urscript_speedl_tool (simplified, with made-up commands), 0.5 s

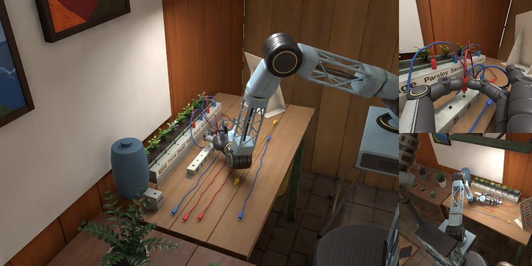R 48 874 1493, -29 5 96, 96 0 29, 5, tips 0 -16 157, 30 97 176, 0 12 160, -30 94 176. Base. Camera 1750, -2 51 86, 100 3 0

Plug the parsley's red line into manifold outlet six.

speedl(in_tool([-0.022, 0.000, 0.007, 0.00, 0.00, 0.00]), a=5)
rq_move(255)
set_thumb([0.000, 0.000, 0.000])
set_index([0.000, 0.000, 0.000])
set_middle([0.000, 0.000, 0.000])
set_ring([0.000, 0.000, 0.000])
set_base([0.000, 0.000, 0.000])
